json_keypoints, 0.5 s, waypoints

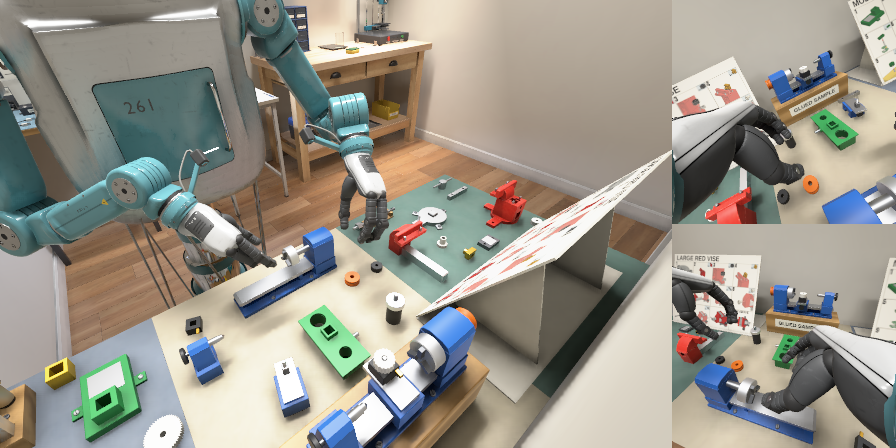R 363 38 123, 3 64 -77, 100 -5 0, 37, tips 15 11 124, 15 82 125, 6 44 74. L 435 195 139, 9 -35 -93, -100 -1 -9, 44, tips 16 -18 124, 24 -76 125, 7 -77 125. Base. Camera 790 -99 503, -65 46 -61, 60 80 -3
{"right": {"points": [359.3, -38.9, 215.2, 334.9, 39.0, 122.8, 391.7, 36.2, 123.0], "thumb": [14.9, 11.1, 124.2], "index": [14.6, 82.2, 124.9], "middle": [6.2, 43.7, 73.9]}, "left": {"points": [424.7, 236.9, 250.7, 403.7, 195.1, 135.7, 467.0, 195.5, 141.6], "thumb": [15.6, -17.7, 124.2], "index": [23.7, -75.7, 125.2], "middle": [6.6, -76.7, 124.9]}, "base": [0.0, 0.0, 0.000]}

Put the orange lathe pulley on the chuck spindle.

{"right": {"points": [354.9, -12.8, 202.6, 325.8, 63.9, 110.5, 383.0, 64.6, 110.7], "thumb": [15.0, 10.7, 124.2], "index": [14.6, 82.4, 124.9], "middle": [6.3, 43.6, 73.6]}, "left": {"points": [432.5, 210.3, 248.4, 402.2, 203.0, 127.8, 465.7, 182.0, 131.7], "thumb": [15.6, -15.7, 124.2], "index": [23.7, -77.7, 125.2], "middle": [6.6, -77.7, 124.9]}, "base": [0.0, 0.1, 0.000]}
